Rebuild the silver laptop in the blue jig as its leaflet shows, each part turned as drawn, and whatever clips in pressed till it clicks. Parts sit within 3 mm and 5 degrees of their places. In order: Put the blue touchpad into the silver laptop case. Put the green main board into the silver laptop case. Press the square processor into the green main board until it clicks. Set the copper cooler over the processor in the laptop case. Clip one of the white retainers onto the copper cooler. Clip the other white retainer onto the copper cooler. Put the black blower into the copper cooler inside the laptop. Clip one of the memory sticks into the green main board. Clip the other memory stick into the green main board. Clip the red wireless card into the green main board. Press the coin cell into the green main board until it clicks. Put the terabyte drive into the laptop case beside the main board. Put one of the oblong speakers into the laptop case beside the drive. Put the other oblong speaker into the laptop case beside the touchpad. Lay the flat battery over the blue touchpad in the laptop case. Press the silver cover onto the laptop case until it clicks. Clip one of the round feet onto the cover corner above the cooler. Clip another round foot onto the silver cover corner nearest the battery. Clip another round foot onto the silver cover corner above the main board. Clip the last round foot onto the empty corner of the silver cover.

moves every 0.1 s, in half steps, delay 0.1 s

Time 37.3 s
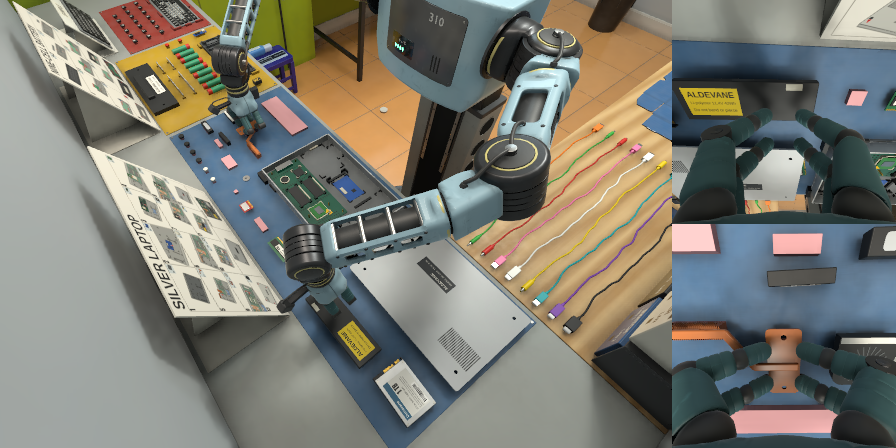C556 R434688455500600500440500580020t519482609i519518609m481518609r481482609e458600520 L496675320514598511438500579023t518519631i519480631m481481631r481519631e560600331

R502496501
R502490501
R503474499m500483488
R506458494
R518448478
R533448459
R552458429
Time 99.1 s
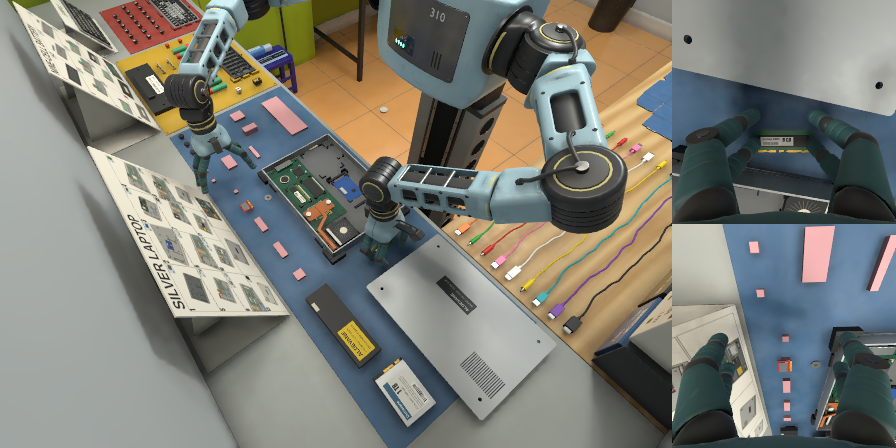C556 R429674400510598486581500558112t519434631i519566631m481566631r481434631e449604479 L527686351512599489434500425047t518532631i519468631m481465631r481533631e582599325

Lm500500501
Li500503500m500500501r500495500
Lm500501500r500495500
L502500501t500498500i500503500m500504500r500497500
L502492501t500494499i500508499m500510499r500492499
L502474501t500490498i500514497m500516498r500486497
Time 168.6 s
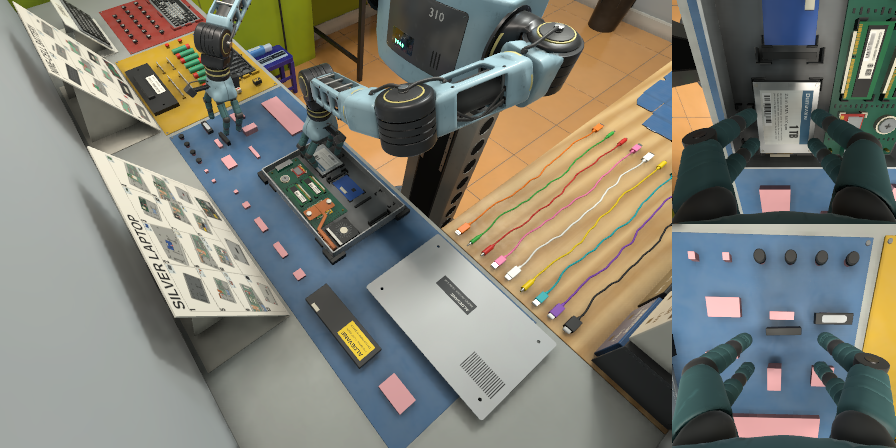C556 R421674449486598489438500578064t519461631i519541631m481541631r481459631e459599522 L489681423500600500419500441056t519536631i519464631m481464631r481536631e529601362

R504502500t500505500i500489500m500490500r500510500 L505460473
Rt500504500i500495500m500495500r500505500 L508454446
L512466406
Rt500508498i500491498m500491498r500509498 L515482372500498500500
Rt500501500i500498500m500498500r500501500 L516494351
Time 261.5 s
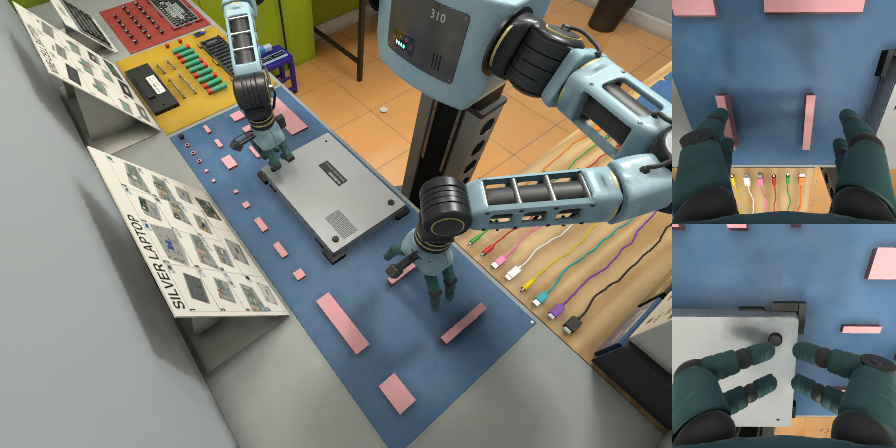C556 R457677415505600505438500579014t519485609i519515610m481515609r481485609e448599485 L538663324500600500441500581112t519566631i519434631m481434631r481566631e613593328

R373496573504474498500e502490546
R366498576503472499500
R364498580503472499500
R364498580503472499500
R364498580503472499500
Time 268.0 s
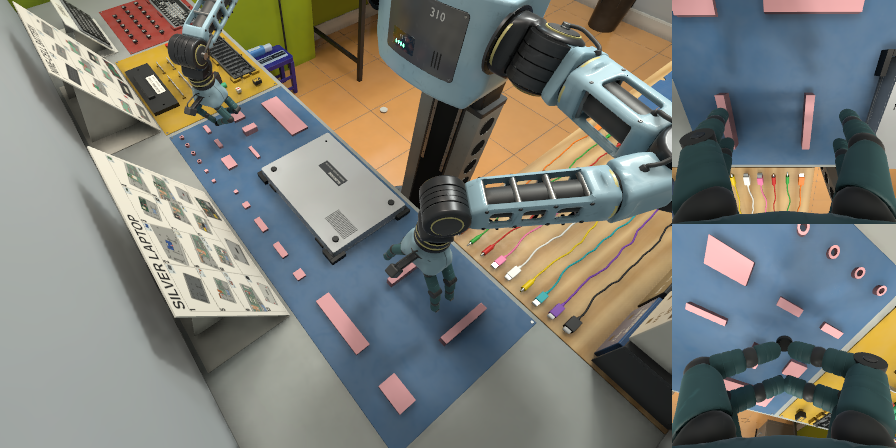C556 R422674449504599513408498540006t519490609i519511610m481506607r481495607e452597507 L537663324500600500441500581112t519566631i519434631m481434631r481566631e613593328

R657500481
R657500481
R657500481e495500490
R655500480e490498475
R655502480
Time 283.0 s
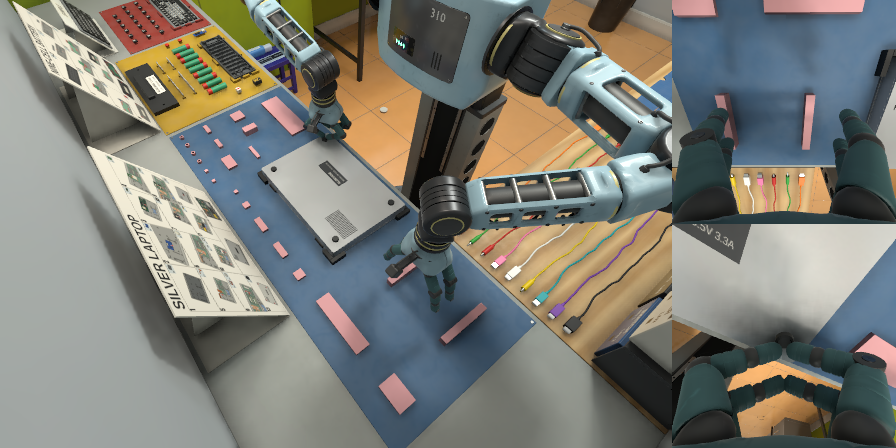C556 R493680439505599513408500540003t519491609i519510609m481506607r481494607e449603492 L538663324500600500441500581112t519566631i519434631m481434631r481566631e613593328

R502494501
hold
hold
hold
R501502506
R502502511
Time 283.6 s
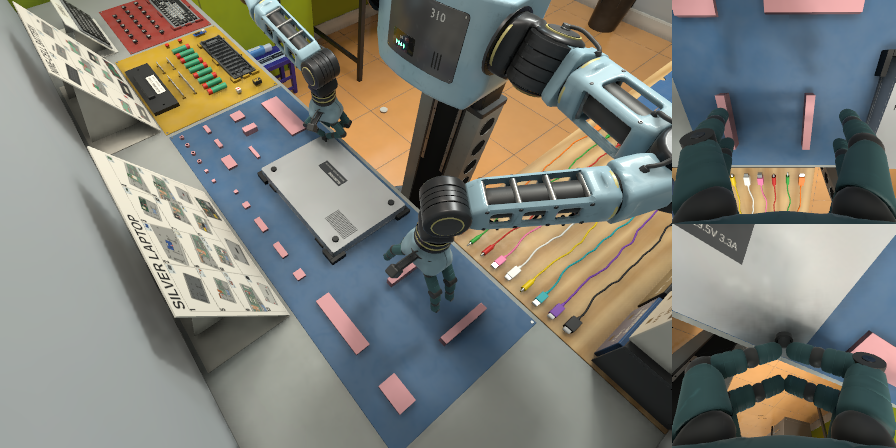C556 R494679439505599513408499540003t519491609i519510609m481507608r481494608e449603492 L538663324500600500441500581112t519566631i519434631m481434631r481566631e613593328

R503506514
R504508512e498496506
R504510509
R502510504
R501508503
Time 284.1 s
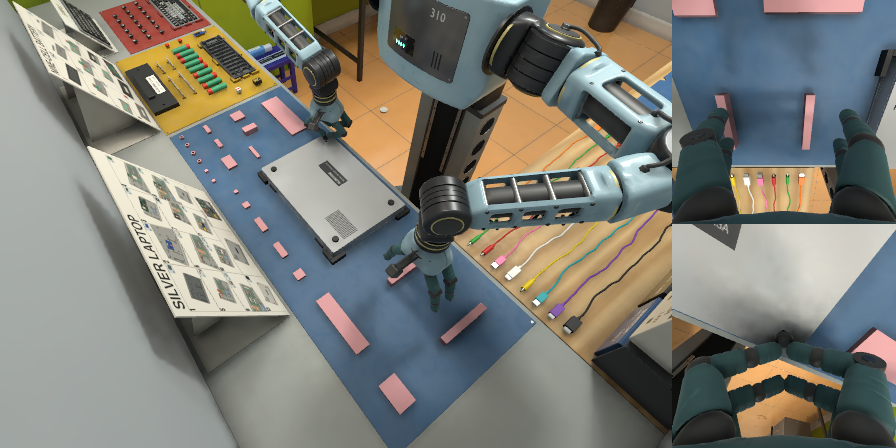C556 R494681441505599513408499540003t519491609i519510609m481507608r481494608e449603493 L538663324500600500441500581112t519566631i519434631m481434631r481566631e613593328

R501508503
R501506503
R502506501
hold
hold
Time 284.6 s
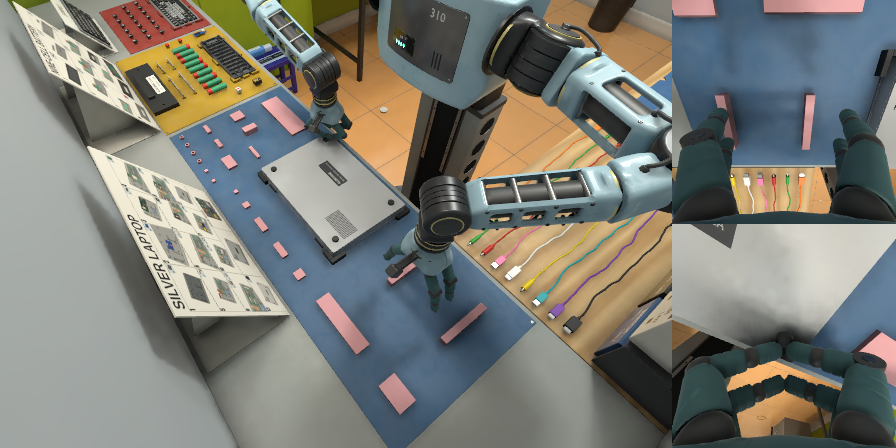C556 R494682441505599513408500540003t519491609i519510609m481507608r481494608e449603493 L538663324500600500441500581112t519566631i519434631m481434631r481566631e613593328

hold
Rt500501499i500497498
R501502503t500500499i500500501m500499500r500499500
Rt500498500i500502500m500502500r500498500
Rt500496500i500505500m500505500r500496500
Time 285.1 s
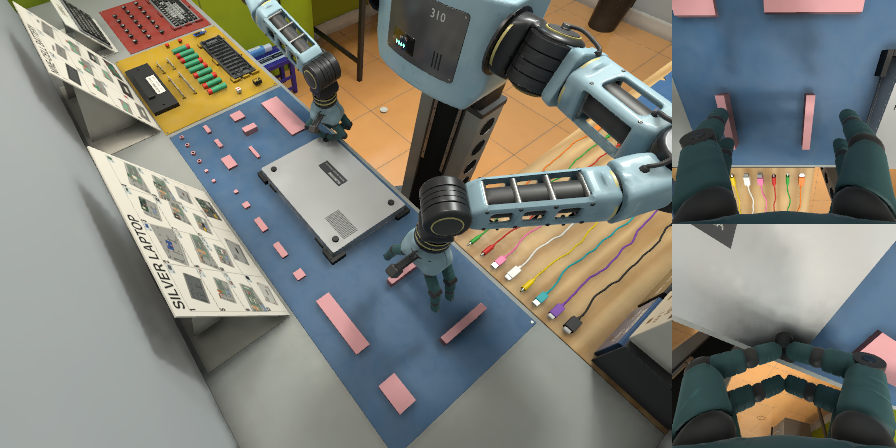C556 R494683441505599513408500540003t519490608i519510609m481507608r481493608e449603493 L538663324500600500441500581112t519566631i519434631m481434631r481566631e613593328

Rt500494500i500507500m500507500r500493500
Rt500494501i500507501m500507501r500493501
Rt500497500i500503500
hold
Ri500499500
hold
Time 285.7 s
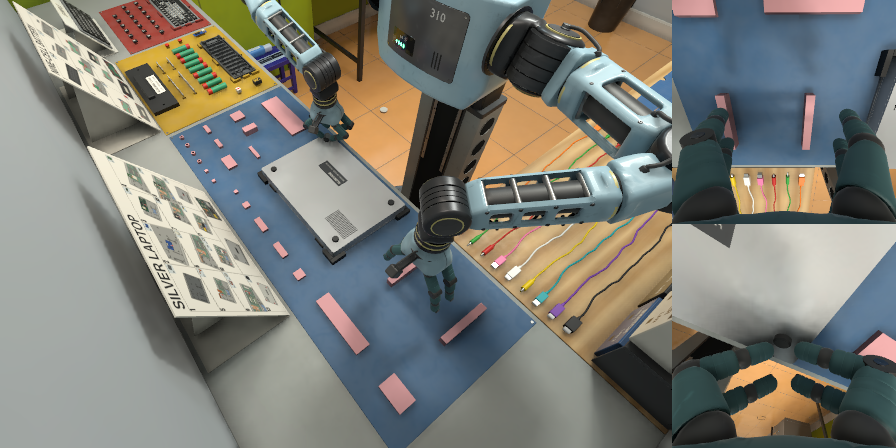C556 R494683441505599513408499540017t519484609i519517609m481515609r481485609e449603493 L538663324500600500441500581112t519566631i519434631m481434631r481566631e613593328

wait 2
R500498500497500501500
R498498496493500503500
R497498493491500504500
R497500493491500504500
R499502494492500502500
R499502497
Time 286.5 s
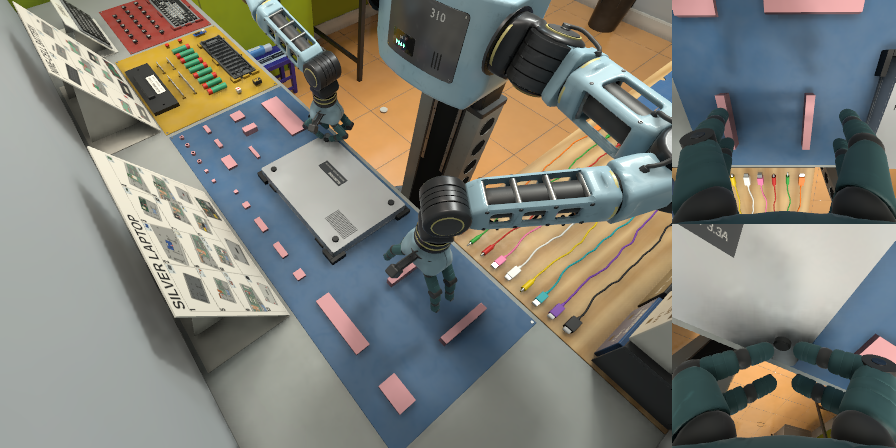C556 R494683440503600509408500540016t519484609i519516609m481515609r481485609e449603494 L538663324500600500441500581112t519566631i519434631m481434631r481566631e613593328

hold
hold
hold
Rt500505500i500495500m500495500r500504500
hold
Ri500495500r500505500
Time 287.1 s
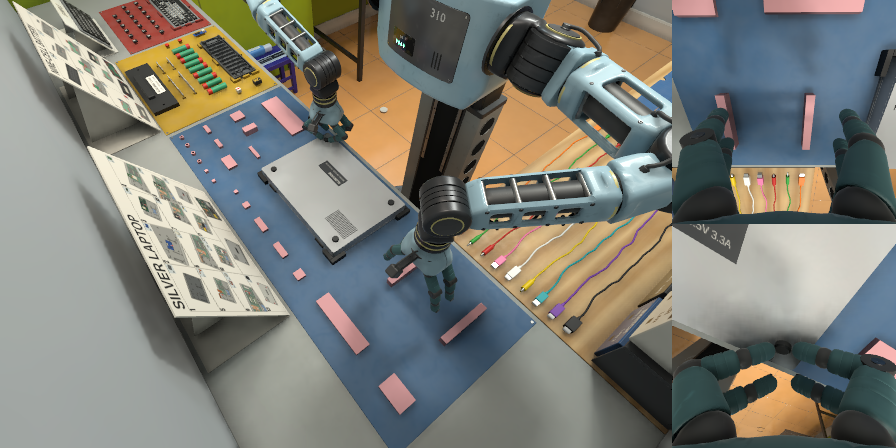C556 R493683439503600507408500540012t519486609i519514609m481513609r481486609e449604495 L538663324500600500441500581112t519566631i519434631m481434631r481566631e613593328

Rt500499500i500501500m500495500r500505500
Ri500501500m500495501r500505501
Rr500505501
Rm500496500r500505500
Rt500502499i500496498m500498498r500502498
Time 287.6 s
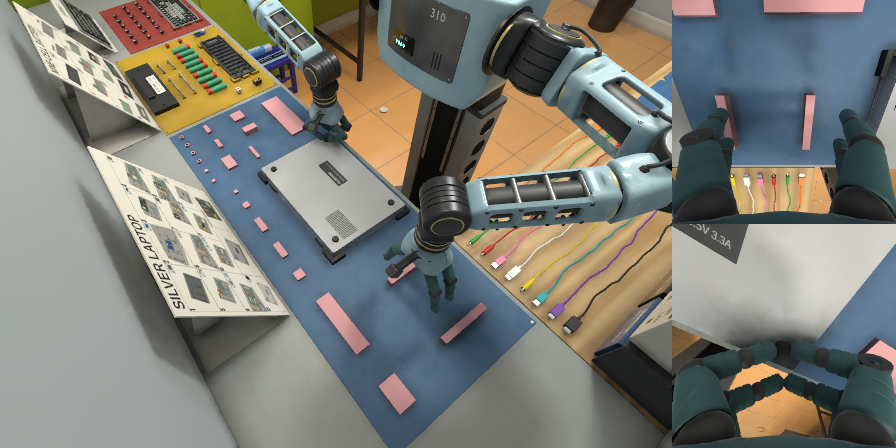C556 R493683439503600506408500540012t519486609i519514610m481507610r481493610e449603495 L538663324500600500441500581112t519566631i519434631m481434631r481566631e613593328

Rt500505497i500493495m500495495r500504495
Rt500506496i500490493m500493493r500506493
Rt500504498i500494496m500495495r500505495
Ri500496499m500495497r500504497
Ri500498501
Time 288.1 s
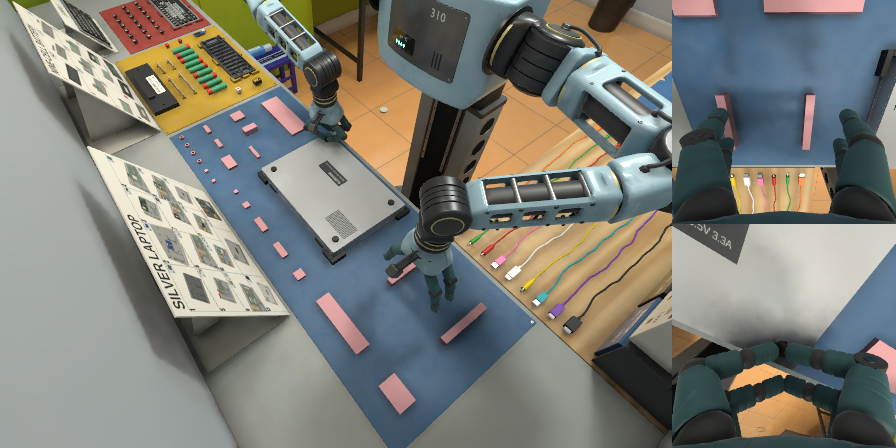C556 R493683439503600506408500540005t519488608i519509605m481506607r481494607e449603495 L538663324500600500441500581112t519566631i519434631m481434631r481566631e613593328

hold
hold
hold
R501506503
R501512503
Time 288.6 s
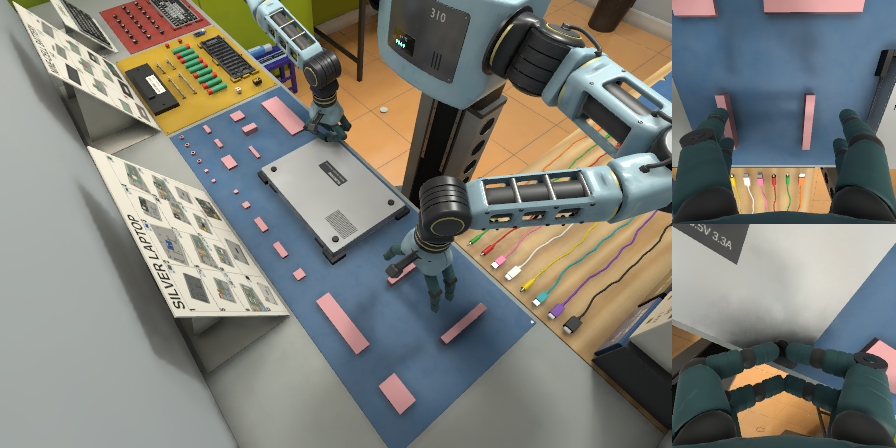C556 R493683439503600506408500540005t519488608i519510607m481506608r481494608e449603495 L538663324500600500441500581112t519566631i519434631m481434631r481566631e613593328

R501518503
R501522503m500496497
R501524503t500502500i500498500m500498499r500502499
R500526504
R500528504
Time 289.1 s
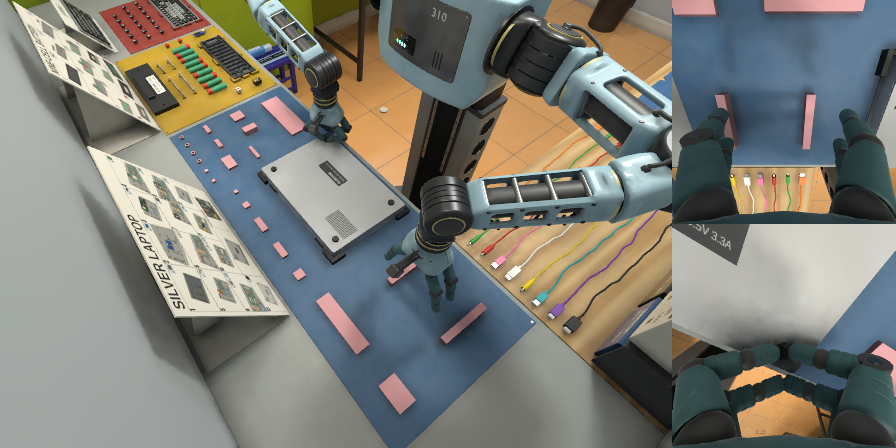C556 R493684439502600505408500540007t519489606i519512607m481506608r481494608e449604495 L538663324500600500441500581112t519566631i519434631m481434631r481566631e613593328

R501526506
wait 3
R501526506
hold
R500528507
hold
hold
R500512507
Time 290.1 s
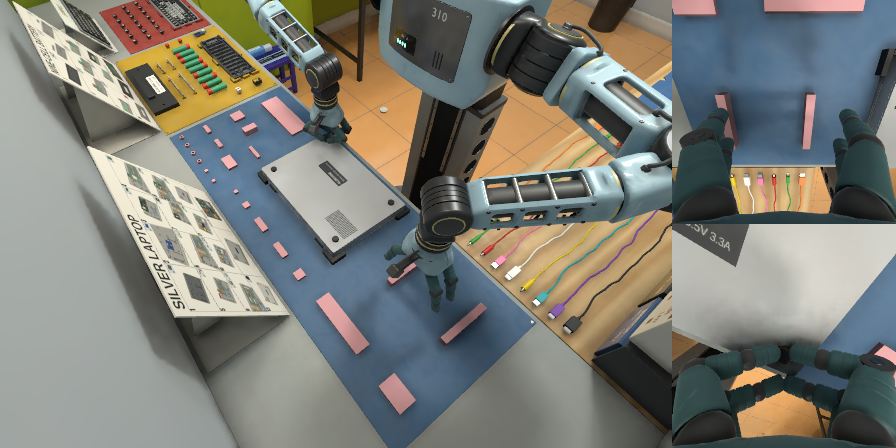C556 R493685439502600504408500540007t519490605i519512605m481506608r481494608e449605495 L538663324500600500441500581112t519566631i519434631m481434631r481566631e612593328

R500500507
R501492506
R501490506
R501490506i500496499
R502492504m500497498r500503498
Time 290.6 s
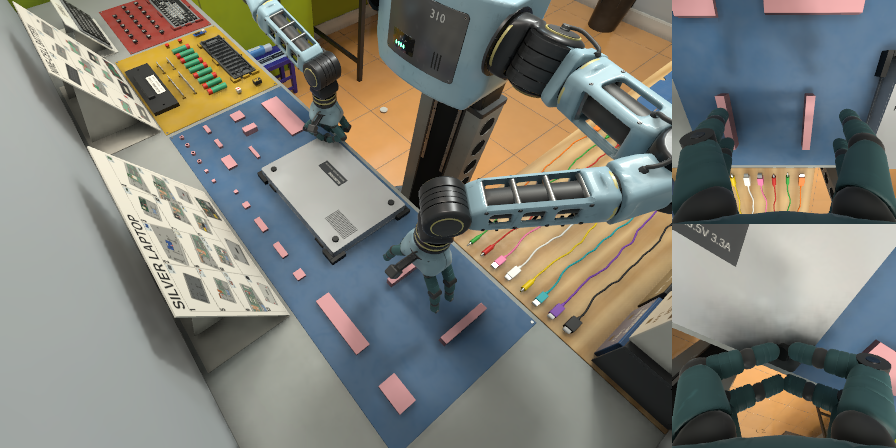C556 R493683439503600506408500540007t519488608i519511608m481506608r481494608e449604495 L537663324500600500441500581112t519566631i519434631m481434631r481566631e613593328

R502494501t500503498i500496498m500496498r500504498
Ri500496498m500496497r500504497
Rt500504497
hold
R501500503
hold
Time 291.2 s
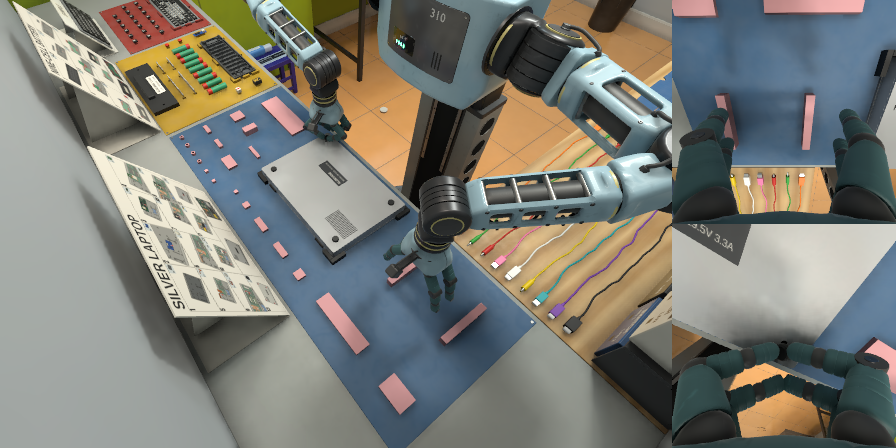C556 R493682439503600507408500540006t519488608i519510608m481506608r481494608e449603495 L538663324500600500441500581112t519566631i519434631m481434631r481566631e613593328

hold
R501498503
hold
hold
R502498501
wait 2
Ri500497500
hold
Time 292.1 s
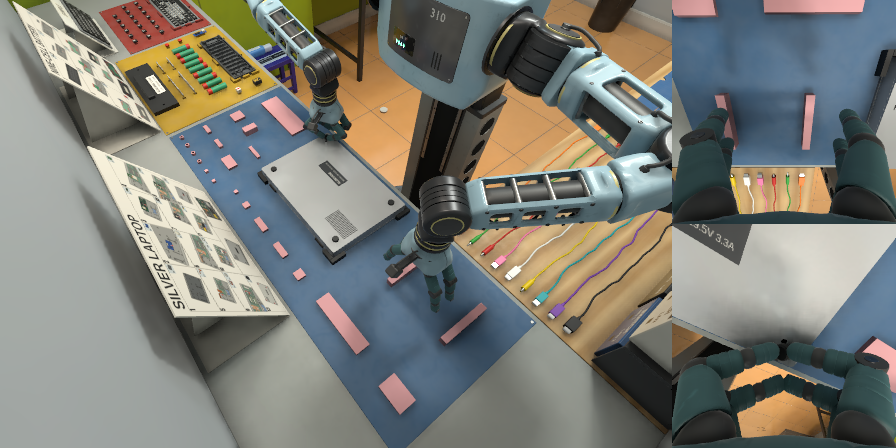C556 R493682439503600507408500540006t519488608i519510608m481506608r481494608e449603495 L538663324500600500441500581112t519566631i519434631m481434631r481566631e613593328

hold
R501502498
R502502497
R503504495
R505506496
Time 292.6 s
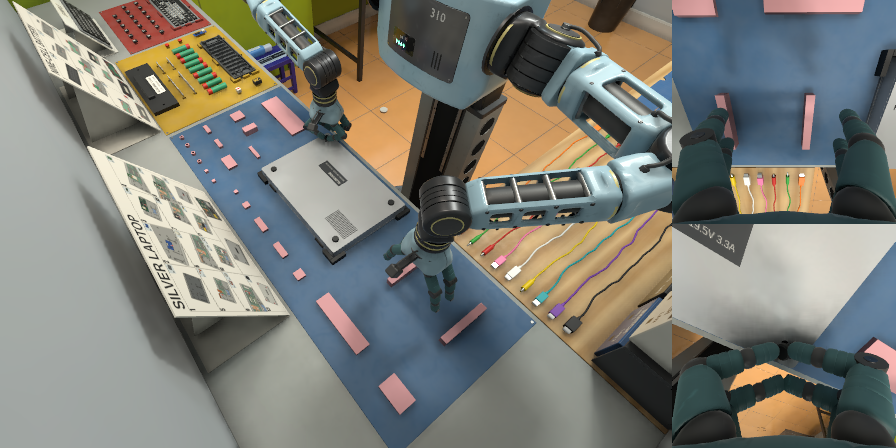C556 R493682439503600507408500540007t519488608i519511609m481506608r481494608e449603494 L538663324500600500441500581112t519566631i519434631m481434631r481566631e613593328

R504506498
R502506501
R501506503
hold
R501504503t500504496i500496497m500496497r500504497
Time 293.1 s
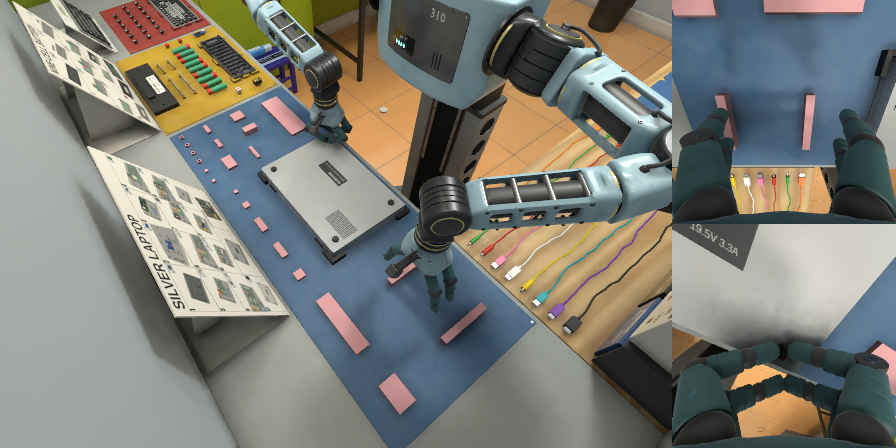C556 R494683438503600506408500540006t519489608i519511609m481506608r481494608e449604493 L538663324500600500441500581112t519566631i519434631m481434631r481566631e613593328

Rt500505496i500495497m500495496r500505496
Rt500506496i500494497m500494496r500506496
Rt500506496i500493497m500493495r500507495
Rt500507495i500492496m500492494r500508494
Rt500506496i500494497m500493495r500507495
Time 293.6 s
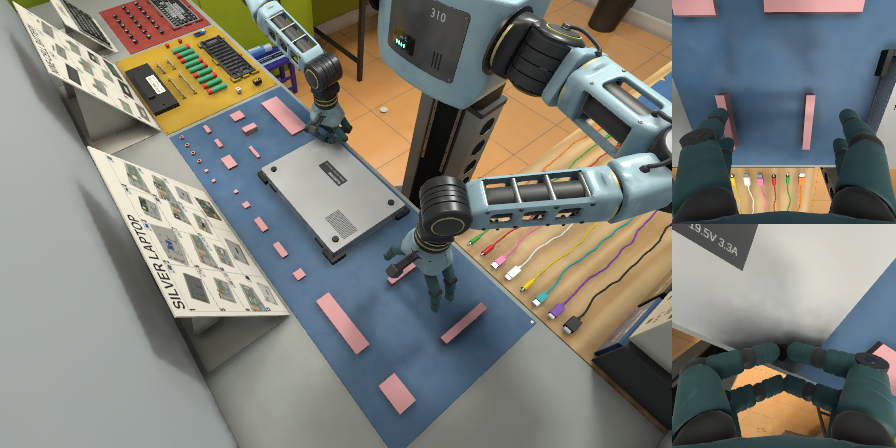C556 R494683438503600506408500540006t519489608i519510608m481505608r481494608e449604493 L538663324500600500441500581112t519566631i519434631m481434631r481566631e613593328

Rt500502499i500498499m500498499r500502499
Rt500499500i500501500m500501500r500499500
Rt500497500i500504500m500504500r500496500
Rt500494500i500506500m500505499r500495499
hold
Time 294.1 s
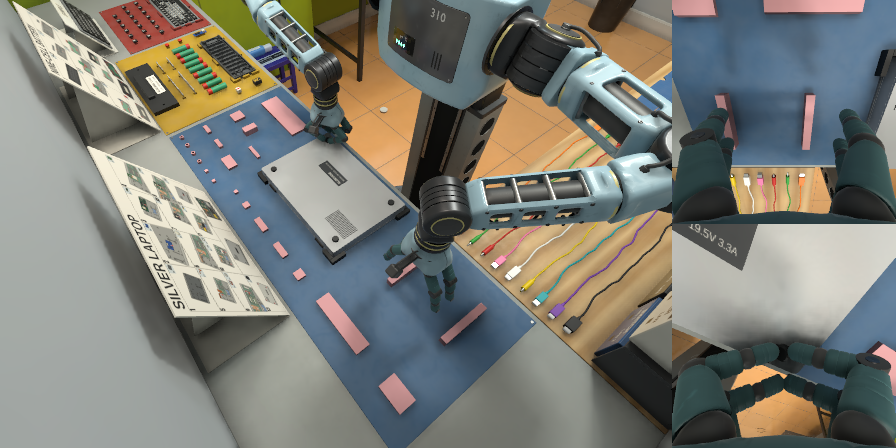C556 R494683438503600506408500540008t519488608i519512607m481507608r481492608e449604493 L538663324500600500441500581112t519566631i519434631m481434631r481566631e613593328

Ri500503500m500503500r500497500
Rt500500501i500500501m500506501r500495501
Ri500500501r500495501
Rm500505501
hold
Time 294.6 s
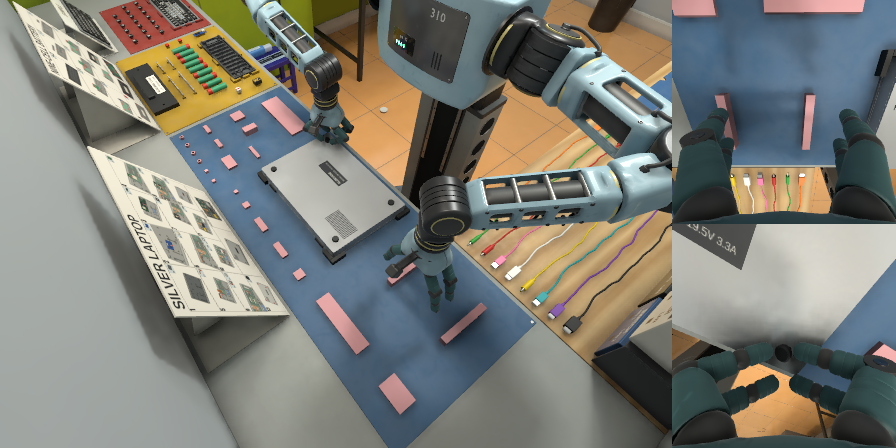C556 R494684438503600506408500540017t519483608i519516608m481514608r481486608e449604493 L538663324500600500441500581112t519566631i519434631m481434631r481566631e613593328

hold
hold
hold
hold
R500500504
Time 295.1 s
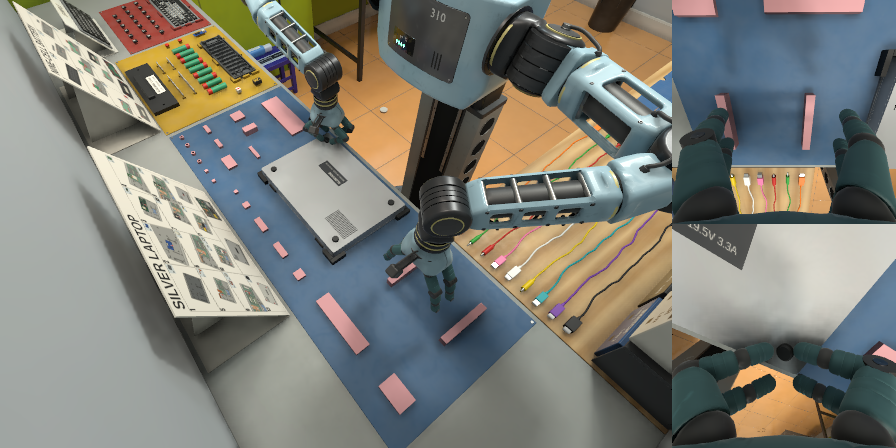C556 R494683438503600506408500540016t519484609i519516608m481516609r481484609e449604493 L538663324500600500441500581112t519566631i519434631m481434631r481566631e613593328

hold
R498500506
R498500506t500500501
R497500508
hold
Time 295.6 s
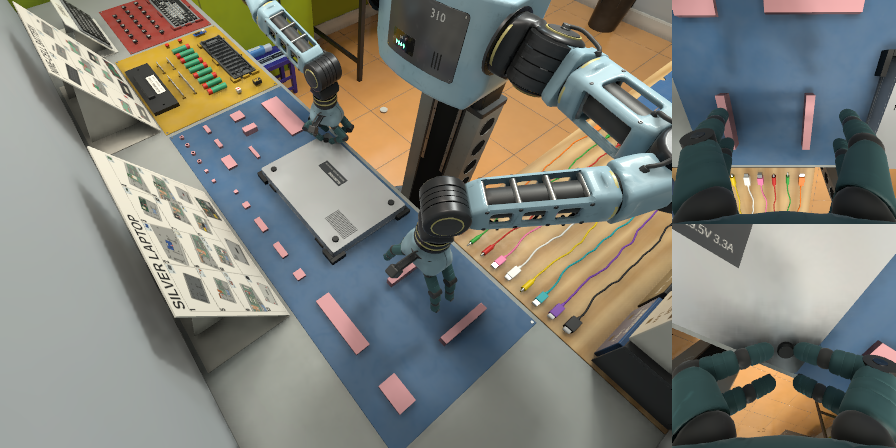C556 R494683439503600506408500540016t519484609i519516608m481516609r481484609e449604494 L538663324500600500441500581112t519566631i519434631m481434631r481566631e613593328

hold
hold
R500498504
R501494503
R501490503502500501500
R502486501503500499500
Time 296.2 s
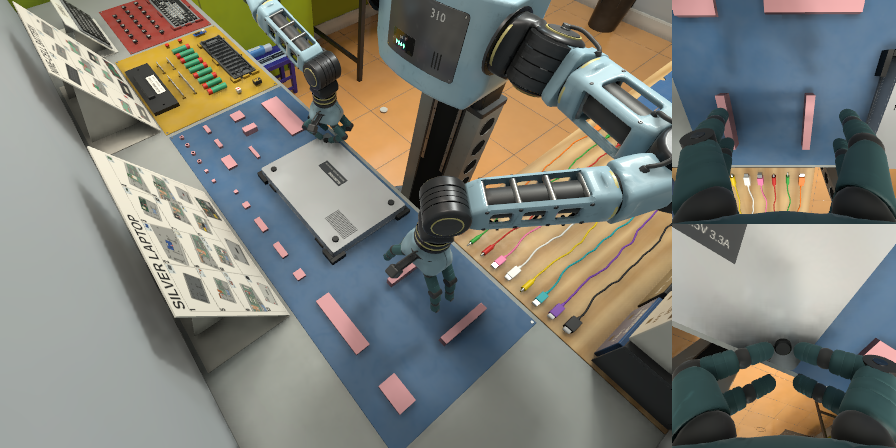C556 R493683439503600507408500540016t519484610i519516608m481516609r481484609e449604495 L538663324500600500441500581112t519566631i519434631m481434631r481566631e613593328

R500488500504500498500
R500490500504500498500
hold
R501496503503500499500
hold
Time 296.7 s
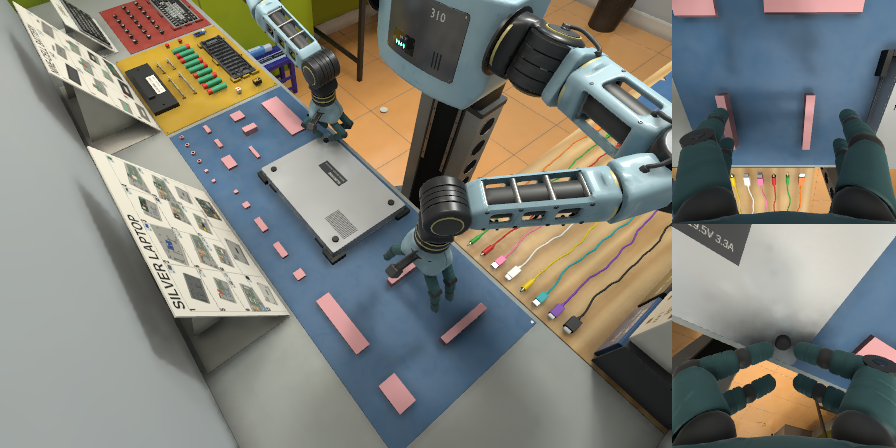C556 R493681439504600509408500540016t519484610i519516608m481516609r481484609e449603494 L538663324500600500441500581112t519566631i519434631m481434631r481566631e613593328

hold
hold
Rt500506499i500496500m500495500r500505500
hold
Ri500496501
Rt500505500i500496500m500495500r500505500
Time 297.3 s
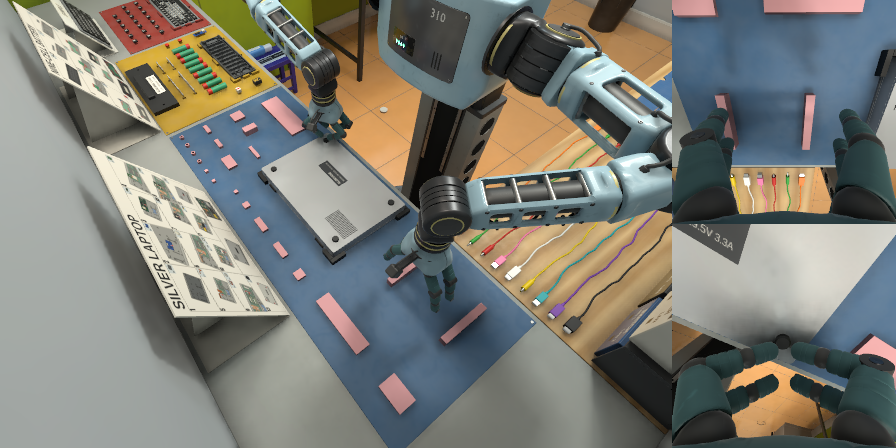C556 R493681439504599510408500540009t519489609i519513608m481513609r481488609e449603494 L538663324500600500441500581112t519566631i519434631m481434631r481566631e613593328

Rt500505500i500496500m500495500r500505500
Ri500495500m500495500
Rt500504500i500496500m500495500r500505500
Ri500496500m500496500
Rt500501500i500499500m500499500r500501500
R502502501t500502499i500497498m500497498r500503498
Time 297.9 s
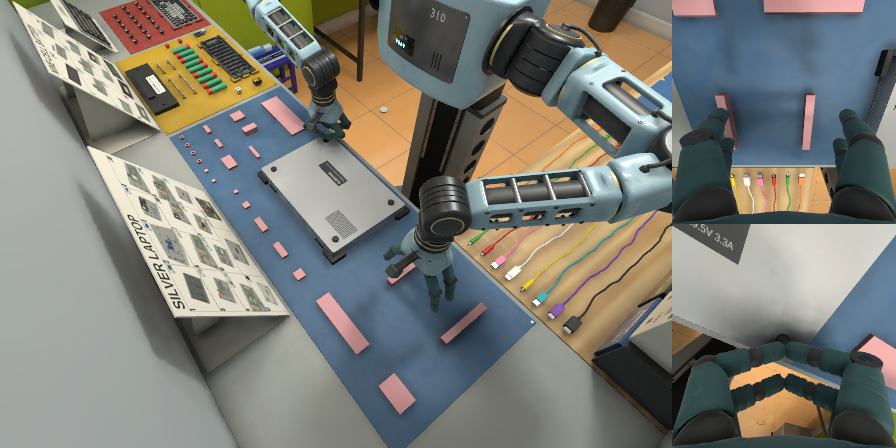C556 R493681439504599510408500540000t519495609i519508609m481507610r481493609e449603494 L538663324500600500441500581112t519566631i519434631m481434631r481566631e613593328

hold
hold
hold
R501502503
hold
hold
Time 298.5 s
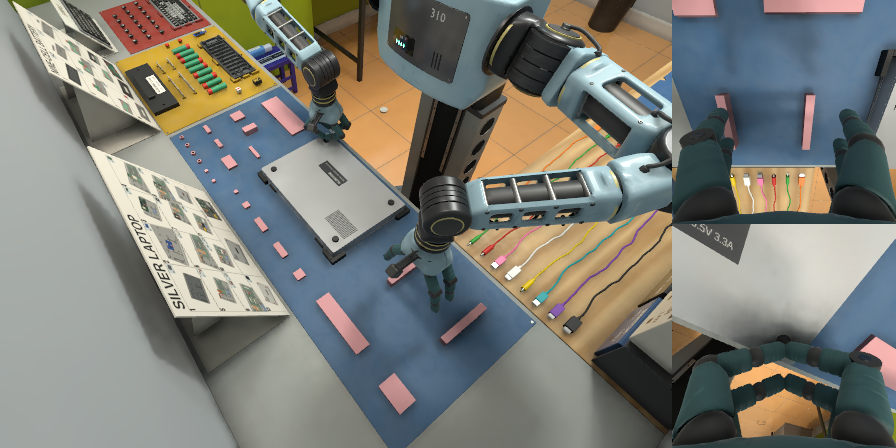C556 R493681439504599510408500540000t519495609i519508609m481506609r481494609e449603494 L538663324500600500441500581112t519566631i519434631m481434631r481566631e613593328

hold
R502500501r500502498
R503502499t500501499m500498498
R503508499
R502512501
R501516503t500502498i500496497m500496497r500504497
R501518503t500505497i500492495m500492494r500508494
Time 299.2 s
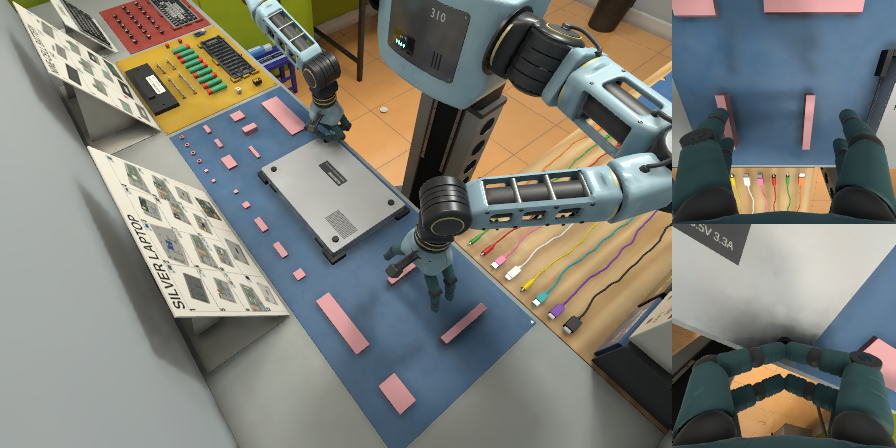C556 R494682439504599510408500540000t519495608i519507608m481506609r481494609e449604493 L538663324500600500441500581112t519566631i519434631m481434631r481566631e613593328

R502520504t500507496i500489493m500488491r500511491
R501522503t500506497
R500522504i500490495
R500522504
hold
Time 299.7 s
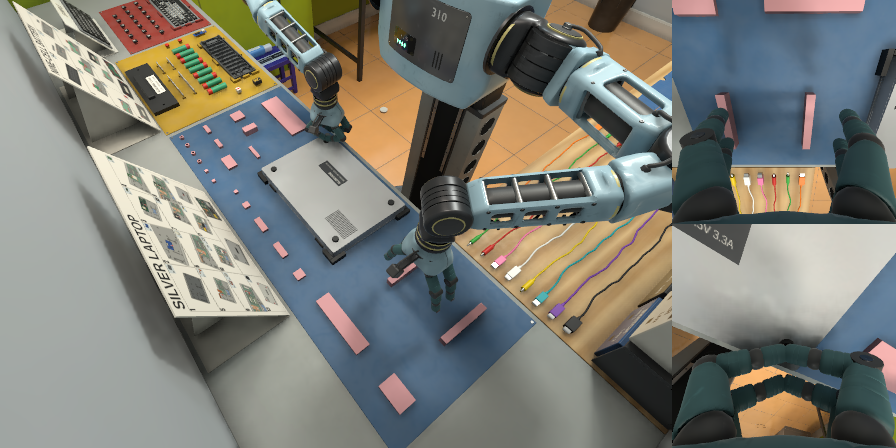C556 R494683439503600508408500540000t518497605i519506604m481505608r481495608e449604493 L538663324500600500441500581112t519566631i519434631m481434631r481566631e613593328

hold
Rt500505500i500490497
hold
hold
R500522504
R500524504
